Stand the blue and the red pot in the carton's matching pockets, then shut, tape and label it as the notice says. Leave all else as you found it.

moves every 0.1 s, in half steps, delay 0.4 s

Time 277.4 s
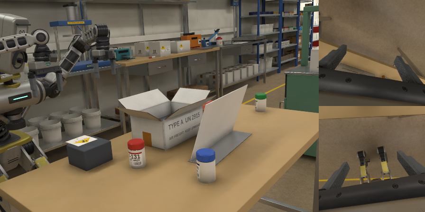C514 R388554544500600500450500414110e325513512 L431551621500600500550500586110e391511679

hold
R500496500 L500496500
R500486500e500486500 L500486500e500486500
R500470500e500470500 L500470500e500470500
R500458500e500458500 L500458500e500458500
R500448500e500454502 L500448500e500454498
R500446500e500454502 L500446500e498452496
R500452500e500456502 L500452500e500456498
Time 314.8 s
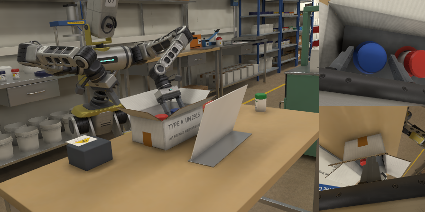C514 R458564528535585540425500566000e377514542 L516593569536586464429500429080e530509642

hold
L500502502
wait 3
L500490500
L498474502
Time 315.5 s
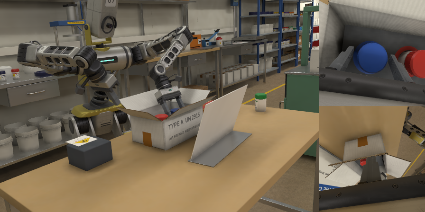C514 R458564527535585540425500566000e377514542 L516593569536586464429500429080e530510642

L498452502
L498436506502500502460
L509426513507500508460e503460538
L520422523511498513460
L538422533517496519460
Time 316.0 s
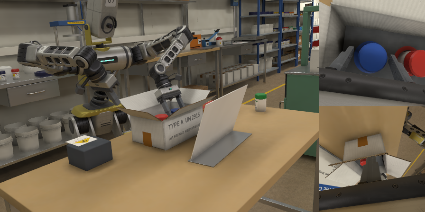C514 R458564527535585540425500566000e377514542 L515588570536586464429500429080e530507644

L551428543524496526500
L562440550528498530500
L568454557528498530500
L574472561530496530500
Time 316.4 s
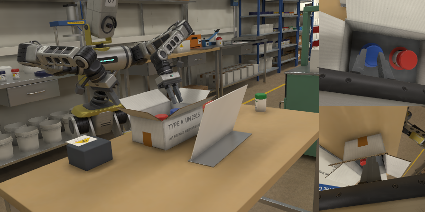C514 R458564528535585540425500566000e377514542 L520572574528592472430499428000e531500653

L579488563530496530500
L576506561528498528500
L570516557524498524500
L551520543519498517500
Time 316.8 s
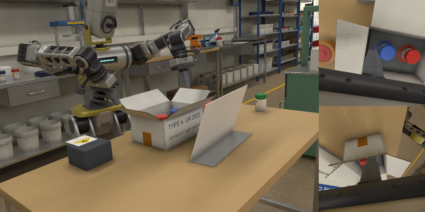C514 R458564527535585540425500566000e377514542 L532562584510599488432498427000e535502663

L532516526513498511500
L515508511
hold
hold
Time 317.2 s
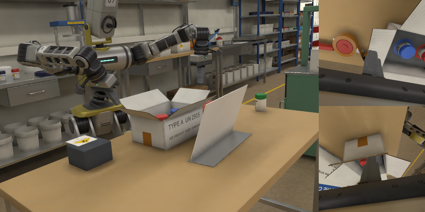C514 R458564528535585540425500566000e377514542 L548564598489599509434499425000e538508663

L500500500
R500502500
R500508500 L502508500
R500520500 L504518500
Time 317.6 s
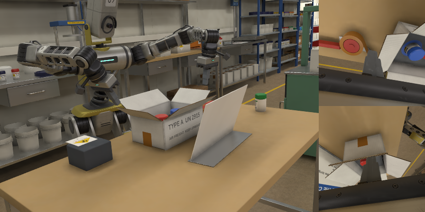C514 R458564527535585540425500566000e377514542 L550565599487598511434500425000e538509662

R500536500 L502538500
R502548502 L500548496e502510494
R509542509 L493540490e499508488
R517526517 L485518481
R524502528 L476494474
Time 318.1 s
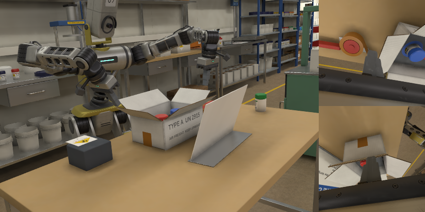C514 R458567528535585540425500566000e377516542 L551567599487599511434500425000e538511662

R531486536e516482503 L470476466
R535480540 L463472460
R537484540 L459478455
R537492540 L455490451
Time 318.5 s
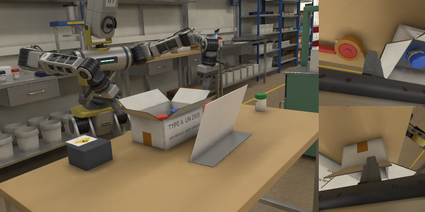C514 R461575530535585540425500566000e378518541 L548574596487599511434500425000e538511659

R537496542 L459492453
R537500544 L461496457
R537506542 L461504457
R535516540 L463514458
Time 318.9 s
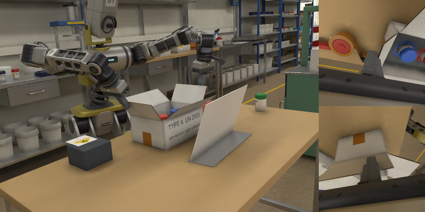C514 R469571539535585540425500566000e382515542 L540568587487599511434500425000e535509652

R533526536 L465524460
R528532530e526506502 L470534466
R522536523e522506502 L474540470
R513536515 L480542477
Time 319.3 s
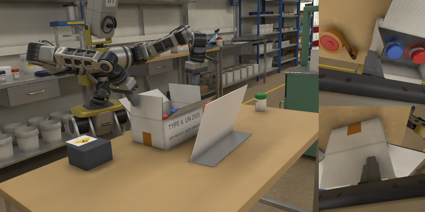C514 R476572548535585539425500566000e387514543 L532568578487599511434500425000e531509643

R509532509 L485540483500500500540
R504526504 L487534485500500500540
R502518502 L485526483500500502540
L483516479500500502540
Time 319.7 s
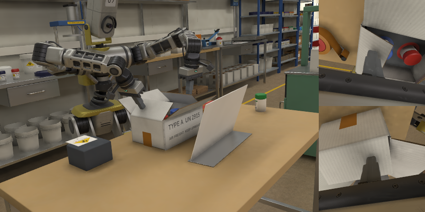C514 R481578553535585540425500566000e392516543 L527575572487599511434500425000e528513637

R502508500 L480508475500500500540
L478506473500500500531
L474504470
L474504470
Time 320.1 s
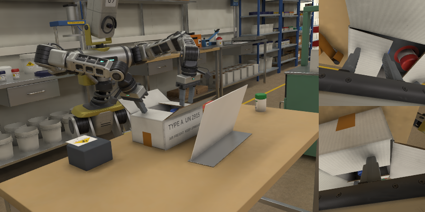C514 R481581554535585540425500566000e393517543 L523580568487598511434500425079e526516633

L472504468
L474504470
L476504472
L480508475
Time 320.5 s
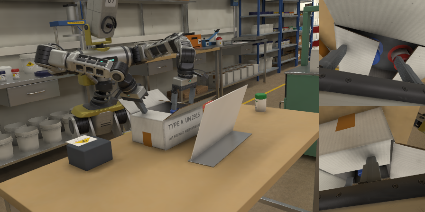C514 R481582554535585540425500566000e393517543 L519581563487598512434501425110e521517627

R500502500 L487512483
R500492504 L493512490
R501476508 L498510496
R501452516500496500500
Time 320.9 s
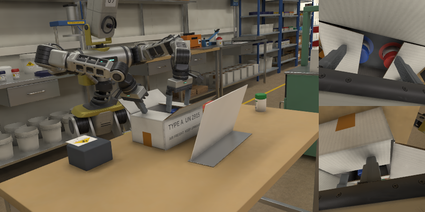C514 R481582554535585540425500566000e393517543 L514581558487598512434501425110e516519622

R500436524498490502500 L500506498500500500500
R491438541492476505500
R480450556488462507500
R472462564484450507500e517462517
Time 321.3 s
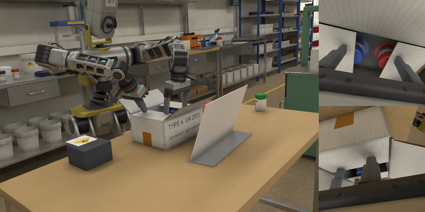C514 R481578555535585540425500566000e392515543 L513583556487598511434500425110e515520621

R469470568482444507500e523462520
R467478566482446507500e521468519
R468488560484450507500e519474517
R470498556486458505500
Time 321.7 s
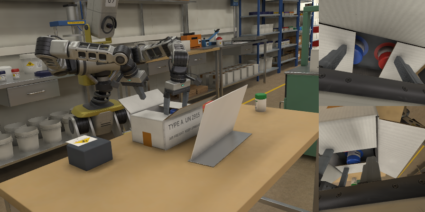C514 R479566565524588540413501549000e395507546 L513583556487598512434500425110e515520621

R472504554486464501500
R473510550488466501500
R477516544488470501500
R484532533492478501500
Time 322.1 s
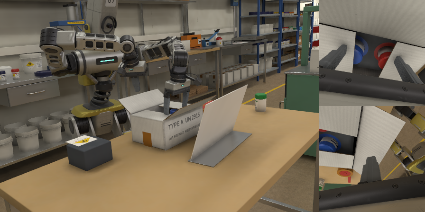C514 R472562579505594534401501512000e399501550 L513583556487598512434500425110e515520621

R491544521496488500500
R498546502
R507536489502504500500e506514496
R516512477506512498500e498508496
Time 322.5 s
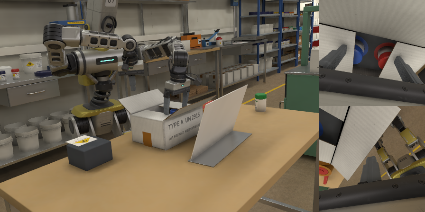C514 R466565589497597525401500489000e401499552 L513583556487598511434500425110e515520621

R522486468506518498500
R525476458506524498500
R527476450508526497500
R528480446508528497500
